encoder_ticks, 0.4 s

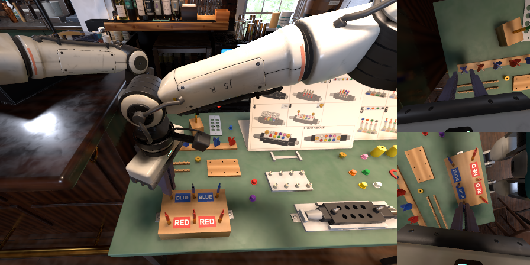R joints 112 -3 -107 94 -69 71 22, 353 82 962, 0 0 -100, -93 36 0, 6. L joints 107 22 -122 67 115 -73 40, 577 180 939, 0 1 -100, 5 -100 -1, 36. Torso joints 378. Base. Camera 152 2 1351, 72 1 -69, 2 -100 0
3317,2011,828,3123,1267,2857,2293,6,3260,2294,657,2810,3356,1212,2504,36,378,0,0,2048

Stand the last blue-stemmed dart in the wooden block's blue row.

3307,2009,818,3125,1256,2845,2298,0,3260,2294,657,2810,3356,1212,2504,36,378,0,0,2048
